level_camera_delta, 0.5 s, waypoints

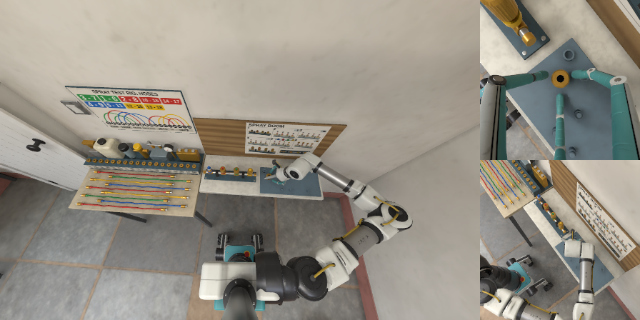R 182 955 394, -29 92 25, 92 19 34, 48, tips 0 -30 199, 27 15 199, -26 15 199. Base. Camera 980, 0 88 47, 100 1 0

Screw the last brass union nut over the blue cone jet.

R494501505472500468500t500500501i499499500m499500501 B500500500
